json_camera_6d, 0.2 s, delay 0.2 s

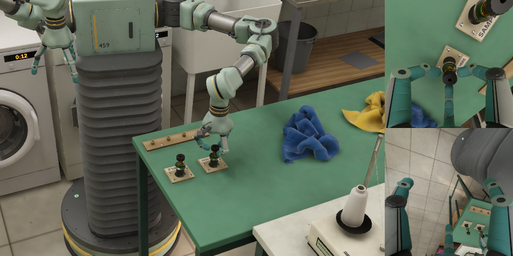R -415 -188 1695, -4 81 59, 97 -10 21, 142, tips 0 -82 147, 71 41 147, -71 41 147. L 74 71 1699, -4 81 59, -99 -11 8, 34, tips 0 25 132, 22 -12 132, -22 -12 133. Camera 1118, 4 -81 -59
{"right": {"position": [-0.415, -0.188, 1.695], "rotation": [-0.226, -0.582, 0.782, 0.973, -0.100, 0.207], "gripper": 0.142, "thumb": [0.000, -0.082, 0.147], "index": [0.071, 0.041, 0.147], "middle": [-0.071, 0.041, 0.147]}, "left": {"position": [0.074, 0.071, 1.699], "rotation": [-0.130, 0.581, -0.803, -0.991, -0.109, 0.081], "gripper": 0.034, "thumb": [0.000, 0.025, 0.132], "index": [0.022, -0.012, 0.132], "middle": [-0.022, -0.012, 0.133]}}

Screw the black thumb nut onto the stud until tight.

{"right": {"position": [-0.416, -0.188, 1.695], "rotation": [-0.226, -0.581, 0.782, 0.973, -0.099, 0.207], "gripper": 0.142, "thumb": [0.000, -0.082, 0.147], "index": [0.071, 0.041, 0.147], "middle": [-0.071, 0.041, 0.147]}, "left": {"position": [0.074, 0.071, 1.700], "rotation": [0.754, 0.412, -0.511, -0.655, 0.424, -0.625], "gripper": 0.034, "thumb": [0.000, 0.025, 0.132], "index": [0.022, -0.012, 0.132], "middle": [-0.022, -0.012, 0.132]}}
